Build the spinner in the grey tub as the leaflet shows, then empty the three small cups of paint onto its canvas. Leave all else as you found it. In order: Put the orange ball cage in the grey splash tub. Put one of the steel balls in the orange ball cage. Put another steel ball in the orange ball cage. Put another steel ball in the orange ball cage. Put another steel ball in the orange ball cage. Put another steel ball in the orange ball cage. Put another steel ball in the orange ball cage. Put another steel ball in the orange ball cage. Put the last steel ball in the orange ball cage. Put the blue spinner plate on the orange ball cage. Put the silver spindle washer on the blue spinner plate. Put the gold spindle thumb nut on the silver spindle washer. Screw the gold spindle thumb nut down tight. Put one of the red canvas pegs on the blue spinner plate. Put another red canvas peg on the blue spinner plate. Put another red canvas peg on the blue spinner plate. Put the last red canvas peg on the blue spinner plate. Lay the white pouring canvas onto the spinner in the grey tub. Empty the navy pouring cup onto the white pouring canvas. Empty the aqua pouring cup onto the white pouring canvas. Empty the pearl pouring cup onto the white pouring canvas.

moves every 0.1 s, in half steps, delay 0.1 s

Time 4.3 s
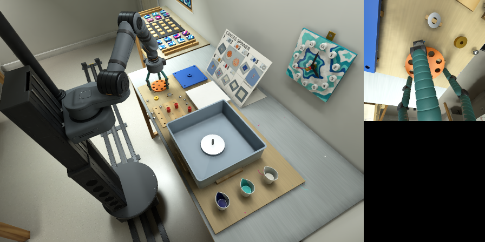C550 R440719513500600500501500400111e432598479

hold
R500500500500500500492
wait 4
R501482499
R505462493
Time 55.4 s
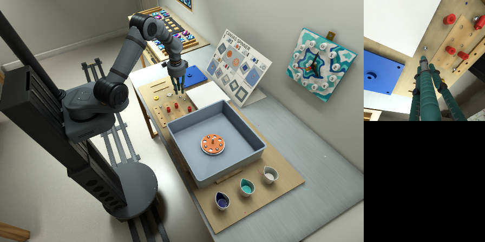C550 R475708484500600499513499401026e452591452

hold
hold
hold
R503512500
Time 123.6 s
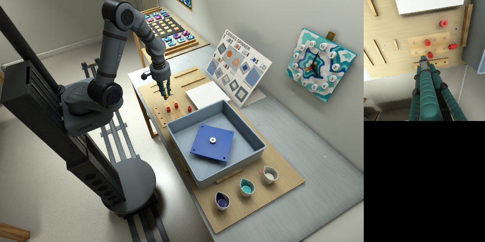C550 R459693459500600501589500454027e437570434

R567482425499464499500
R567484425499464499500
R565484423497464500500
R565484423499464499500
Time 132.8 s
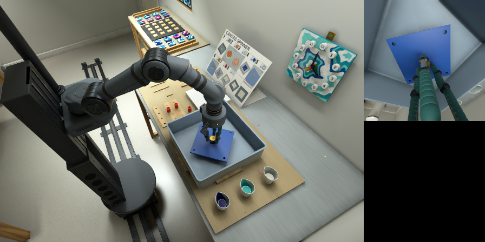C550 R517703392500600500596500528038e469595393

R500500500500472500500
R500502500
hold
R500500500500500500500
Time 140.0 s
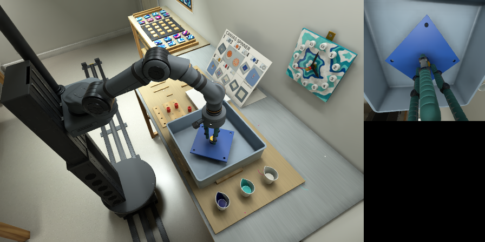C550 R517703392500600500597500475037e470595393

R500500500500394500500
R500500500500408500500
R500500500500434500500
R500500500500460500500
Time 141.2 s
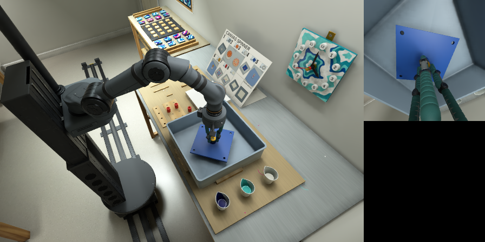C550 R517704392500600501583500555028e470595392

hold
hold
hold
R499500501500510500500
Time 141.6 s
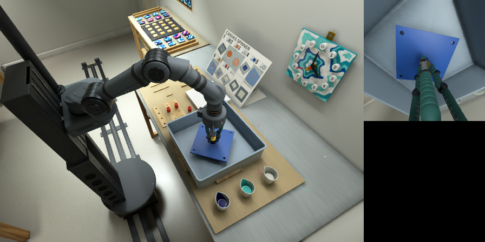C550 R517704392500600501583500555027e470595392

R499500501500528500500
R499500501500554500500
R499500501500582500500
R499500501500598500500
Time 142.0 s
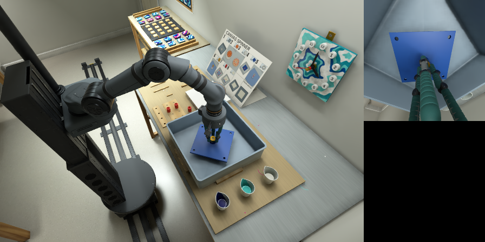C550 R517704392500600500596500529027e470595393

R499500501501604501500
R499500501501606501500e500500500
R497500500500604500500
R497500500501604501500
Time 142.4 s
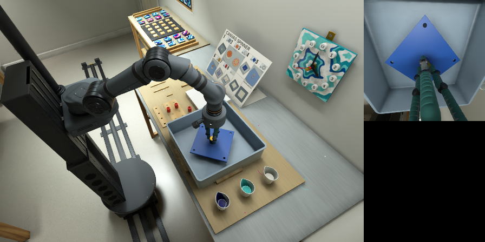C550 R517704392500600500589500454027e470594393

R497500500501604501500
R497500500501604501500
R497500500501604501500
R497500500501604501500
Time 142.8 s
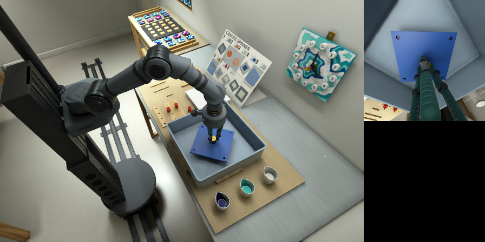C550 R517704392500600500532500405027e471594394

R497500500501604501500
R497500500500606500500e499500499
R497500500500606500500
R497500500503604500500
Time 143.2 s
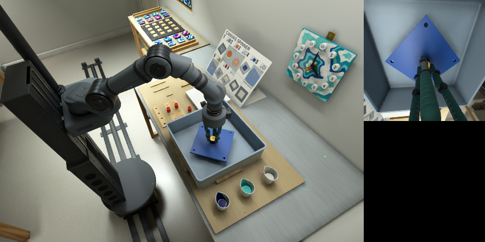C550 R517704392500600500456500410027e471593395

R496500501501604501500
R496498501501604501500
R496498501501604501500
R496498501501604501500
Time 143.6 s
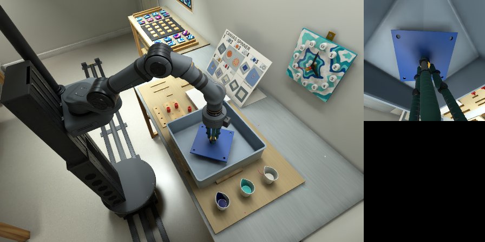C550 R517704392500600500406500467027e472593395

R496498501501606501500
R497498503501606501500
R497498503503604500500
R497498503501604499500
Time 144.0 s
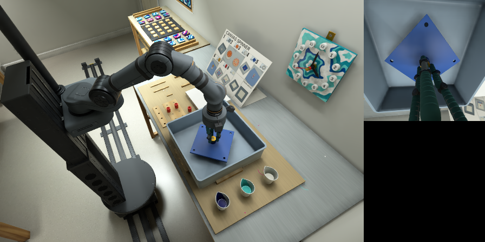C550 R517704392500600500410500543027e472592397

R497498503500604500500
R499498501501590501500
R499498501501568501500
R499498501500540500500
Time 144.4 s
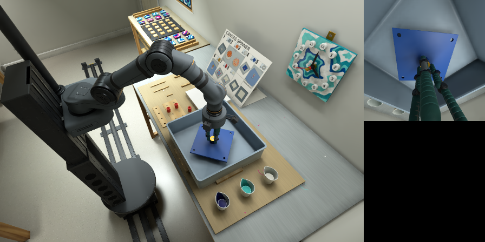C550 R517704392500600500458500591027e473592398

R499498501500516500500
hold
hold
R499498501500500500510
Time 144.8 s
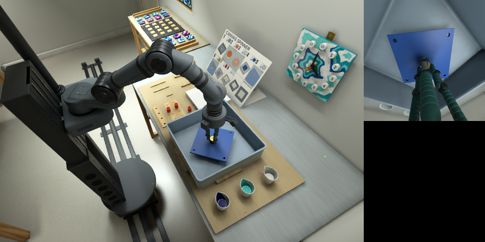C550 R517704392500600500470500595027e473592399

hold
hold
hold
R501500499500498500500
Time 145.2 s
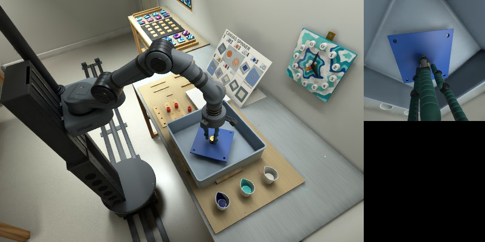C550 R517704393500600500470500595038e473592399

R500500500500482500500
R500500500500462500500
R500500500500432500500
R500500500500410500500
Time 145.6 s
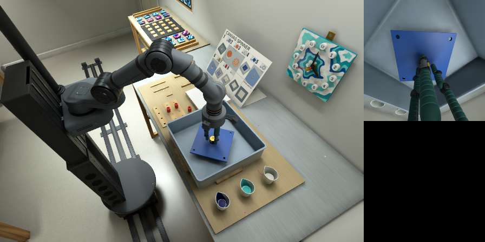C550 R517704393500600500451500587038e473592399

R500500500500400500500
R500500500500396500500e495504486
R500500500500396500500
R499500499501396499500
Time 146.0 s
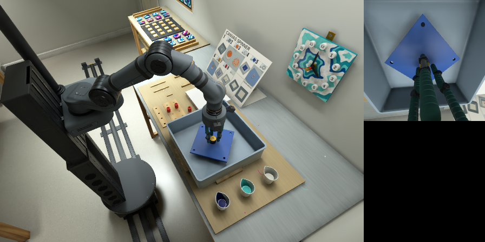C550 R517704393500600500405500530038e472592397

R500500500503396500500
R500500500500396500500
R500500500500398500500
R500500500500398500500
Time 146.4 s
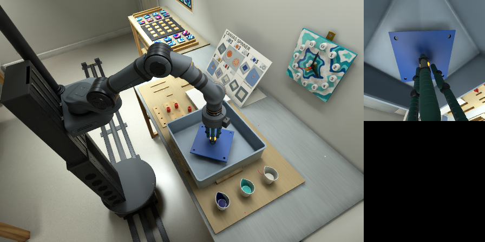C550 R517704392500600500411500455038e472592396

R500500500500396500500
R500500500500396500500
R500500500500396500500
R500500500500396500500
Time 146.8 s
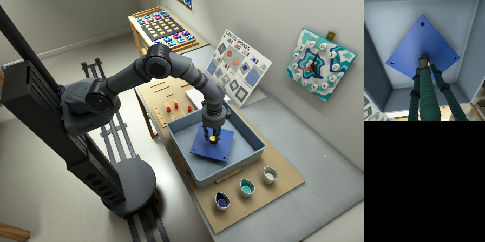C550 R517704393500600500468500405038e471593395

R500500500500398500500
R500500500500398500500
R501500499500396500500
R501500499500396500500
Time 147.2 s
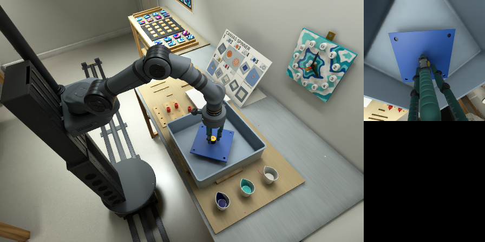C550 R517704392500600500543500409038e471594394

R500500500500396500500
R499500501500396500500
R499500499500396500500e492508491
R500502500500396500500
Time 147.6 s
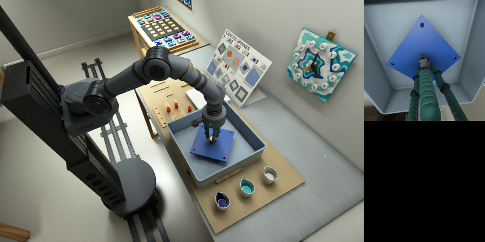C550 R517703393500600500594500465038e470594394

R499500499500398500500
R501500501500402500500
R501500501500422500500
R500500500500446500500
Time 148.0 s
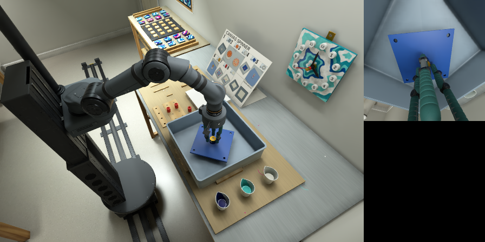C550 R517704393500600500593500537038e470596392

R499500499500472500500
R500502500
hold
hold
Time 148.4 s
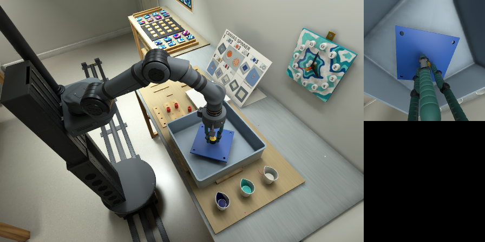C550 R517704392500600500584500554038e470596392

hold
R500500500500500500481
hold
R500500500
hold
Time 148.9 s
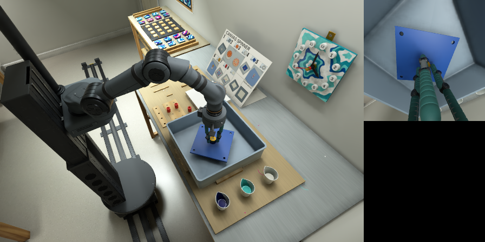C550 R517704392500600500584500554032e470596393

hold
hold
R499500501500510500500
R499500501500530500500
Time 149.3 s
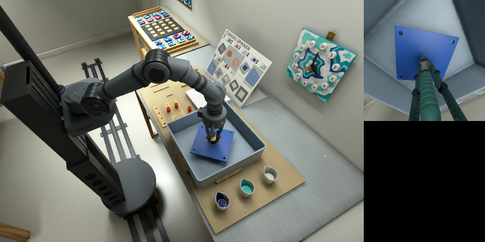C550 R517704392500600500584500553027e470596392

R499500501500558500500
R499500501500586500500
R499500501500604500500
R499500501500610500500
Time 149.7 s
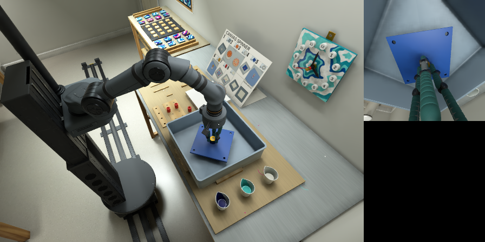C550 R517704392500600500599500516027e470595393

R499500501500612500500
R499498501500612500500
R499498501500610500500
R499498501500610500500
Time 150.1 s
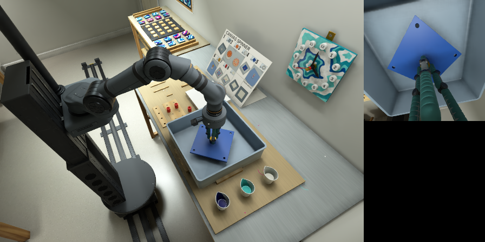C550 R517704392500600500579500438027e471594394

R499498501501612499500e499498499
R499498501500612500500
R499498501500610500500
R499498501501610499500
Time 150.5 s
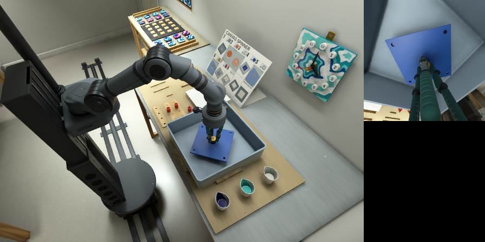C550 R517704392500600500508500400027e471594394

R497498500500610500500
R497498500500612500500
R497498500500612500500
R497498500500610500500
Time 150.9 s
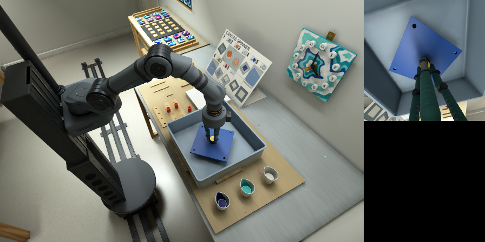C550 R517704392500600500432500427027e472593395

R497498500500610500500
R497498500500612500500
R497498500500612500500e499498499
R497498500501612499500
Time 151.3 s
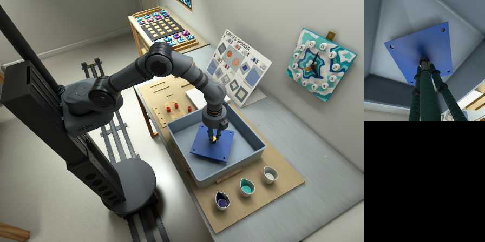C550 R517704392500600500400500500027e472592397

R497498500501612499500
R496498501503618500500
R500498506501610501500
R503496500500584503500
